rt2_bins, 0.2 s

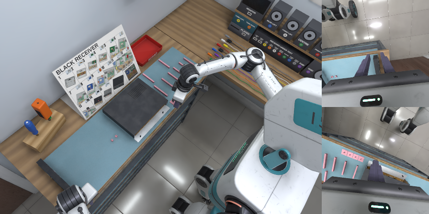R 478 -111 131, 0 0 -100, -29 96 0, 0. L 450 483 122, 1 -1 -100, -3 100 -1, 40. Base. Camera 273 453 1109, 22 -44 -87, -75 -65 14

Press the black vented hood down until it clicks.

0 128 128 128 128 128 128 255 128 128 128 128 128 128 176 172 128 129
